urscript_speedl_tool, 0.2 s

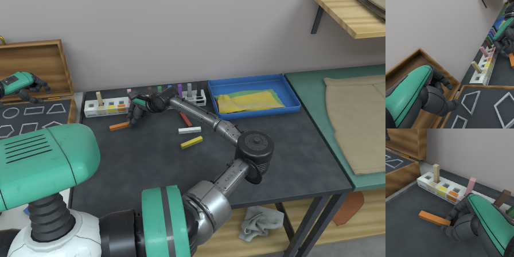R -220 778 791, -47 86 -19, -38 -1 92, 3, tips 18 33 125, 16 57 126, 7 44 65, -10 41 58, -21 41 53. L -498 666 800, 29 88 37, -55 47 -69, 12, tips 15 -28 125, 16 -67 126, 6 -43 74, -10 -40 66, -22 -39 59. Base. Camera 1593, 1 72 70, 100 -1 0

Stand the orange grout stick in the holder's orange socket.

speedl(in_tool([0.003, 0.000, -0.007, 0.00, 0.00, 0.00]), a=5) # right
rq_move(255) # right
set_thumb([0.000, 0.000, 0.000]) # right
set_index([0.000, 0.000, 0.000]) # right
set_middle([0.000, 0.006, -0.002]) # right
set_ring([-0.005, 0.004, -0.002]) # right
set_little([-0.003, 0.008, -0.006]) # right
speedl(in_tool([0.000, 0.000, 0.000, 0.00, 0.00, 0.00]), a=5) # left
rq_move(223) # left
set_thumb([0.000, 0.000, 0.000]) # left
set_index([0.000, 0.000, 0.000]) # left
set_middle([0.000, 0.000, 0.000]) # left
set_ring([0.000, 0.000, 0.000]) # left
set_little([0.000, 0.000, 0.000]) # left
set_base([0.000, 0.000, 0.00])
